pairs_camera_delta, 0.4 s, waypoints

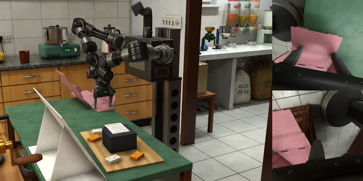R -267 -20 2315, 19 98 -4, 84 -14 52, 0. L -201 90 1987, -12 88 46, -88 12 -46, 84. Base. Camera 618, 0 -97 -26

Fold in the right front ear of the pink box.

R: position x=-36 y=+1 z=-27 rotation rx=+0.0 ry=+2.6 rz=+0.7 | L: position x=+0 y=+8 z=+2 rotation rx=+0.0 ry=-0.2 rz=-0.1 grip=+1 | base forward=+0 left=+0 turn_left=+0.0
